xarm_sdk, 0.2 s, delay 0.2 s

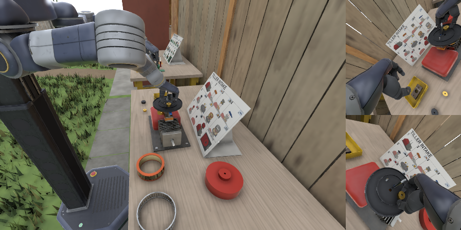R 502 -25 220, -1 -1 -100, 94 33 -1, 14, tips 15 26 124, 15 67 125, 7 44 68, -9 40 60, -21 40 54. L 459 311 322, 0 0 -100, -91 41 0, 22, tips 15 -21 124, 16 -72 125, 6 -43 74, -10 -40 66, -21 -40 59. Base. Camera 380 -688 606, 18 81 -56, 98 -20 1
right.set_servo_cartesian([501.9, -25.0, 219.7, -179.3, 0.5, 109.1])
right.set_gripper_position(125)
right.move_thumb(14.7, 26.2, 123.7)
right.move_index(15.2, 67.0, 125.1)
right.move_middle(6.8, 43.6, 67.7)
right.move_ring(-9.4, 40.1, 59.9)
right.move_little(-21.5, 40.0, 54.4)
left.set_servo_cartesian([458.5, 310.6, 322.5, 179.9, 0.0, -114.5])
left.set_gripper_position(194)
left.move_thumb(15.3, -20.9, 124.5)
left.move_index(15.6, -72.5, 125.4)
left.move_middle(6.3, -43.2, 74.3)
left.move_ring(-9.9, -39.7, 66.0)
left.move_little(-21.2, -39.6, 59.3)
base.move(0.0, 0.0, 0.0)

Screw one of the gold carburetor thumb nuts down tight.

right.set_servo_cartesian([501.8, -25.2, 220.6, -179.7, 0.1, 138.3])
right.set_gripper_position(83)
right.move_thumb(14.7, 29.2, 123.7)
right.move_index(15.2, 63.1, 125.1)
right.move_middle(5.8, 43.6, 74.7)
right.move_ring(-10.4, 40.1, 65.9)
right.move_little(-21.5, 39.0, 59.4)
left.set_servo_cartesian([458.5, 311.2, 322.3, 179.9, 0.0, -114.5])
left.set_gripper_position(191)
left.move_thumb(15.4, -20.9, 124.5)
left.move_index(15.5, -72.7, 125.5)
left.move_middle(6.3, -43.2, 74.5)
left.move_ring(-10.0, -39.6, 65.9)
left.move_little(-20.9, -39.6, 59.3)
base.move(-0.1, 0.0, 0.0)
